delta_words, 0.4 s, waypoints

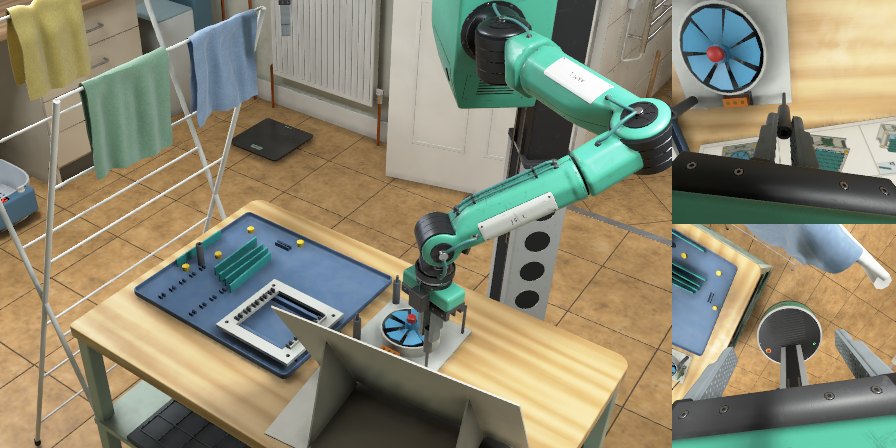R -110 721 1817, 0 100 0, -6 0 100, 110. L 175 1042 1139, 0 100 0, 64 0 -77, 15. Base. Camera 2018, 0 58 82, 100 -1 0

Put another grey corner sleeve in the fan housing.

R right 0 tipaway 0 L down 41 close 7 B500500500
